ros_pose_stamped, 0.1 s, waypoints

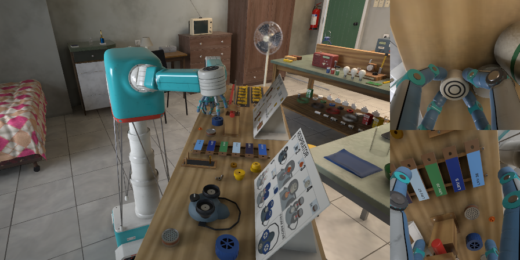R 337 -267 227, 0 0 -100, 0 100 0, 126, tips 0 -73 123, 72 0 123, 0 72 123, -72 0 123. L 493 176 17, 0 -1 -100, 98 18 0, 31, tips 0 22 124, 23 0 124, 0 -23 124, -22 0 124. Base. Camera -136 -1387 707, 29 85 -44, 94 -33 -2
right_pose: {position: {x: 0.3371, y: -0.2670, z: 0.2272}, orientation: {x: 0.000, y: -1.000, z: -0.002, w: 0.002}}
right_gripper: {position: 0.1261}
right_thumb: {thumb_x: 0.0000, thumb_y: -0.0726, thumb_z: 0.1232}
right_index: {index_x: 0.0724, index_y: 0.0000, index_z: 0.1233}
right_middle: {middle_x: 0.0000, middle_y: 0.0724, middle_z: 0.1233}
right_ring: {ring_x: -0.0724, ring_y: 0.0000, ring_z: 0.1233}
left_pose: {position: {x: 0.4932, y: 0.1759, z: 0.0166}, orientation: {x: 0.642, y: 0.767, z: -0.003, w: 0.004}}
left_gripper: {position: 0.0312}
left_thumb: {thumb_x: 0.0000, thumb_y: 0.0217, thumb_z: 0.1236}
left_index: {index_x: 0.0226, index_y: 0.0000, index_z: 0.1237}
left_middle: {middle_x: 0.0000, middle_y: -0.0229, middle_z: 0.1240}
left_ring: {ring_x: -0.0224, ring_y: 0.0000, ring_z: 0.1235}
base: {forward: 0.0000, left: 0.0000, turn_left: 0.000}

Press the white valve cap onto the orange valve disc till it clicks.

right_pose: {position: {x: 0.3377, y: -0.2668, z: 0.2264}, orientation: {x: 0.000, y: -1.000, z: 0.000, w: 0.001}}
left_pose: {position: {x: 0.4932, y: 0.1760, z: 0.0166}, orientation: {x: 0.647, y: 0.763, z: -0.007, w: 0.005}}
left_gripper: {position: 0.0127}
left_thumb: {thumb_x: 0.0000, thumb_y: 0.0006, thumb_z: 0.1115}
left_index: {index_x: -0.0074, index_y: 0.0000, index_z: 0.1052}
left_middle: {middle_x: 0.0000, middle_y: 0.0086, middle_z: 0.1044}
left_ring: {ring_x: 0.0071, ring_y: 0.0000, ring_z: 0.1053}
base: {forward: 0.0001, left: 0.0000, turn_left: 0.001}
